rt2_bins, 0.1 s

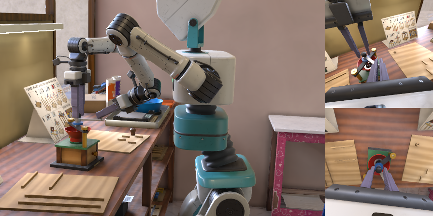R 504 -37 202, 0 0 -100, -28 -96 0, 33. L 422 -66 194, 78 -39 -48, -45 -89 0, 6. Base. Camera 170 1712 573, 1 -98 -19, -100 -1 3

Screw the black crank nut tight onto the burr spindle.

0 128 128 128 128 127 170 190 128 128 128 128 128 128 255 128 128 128
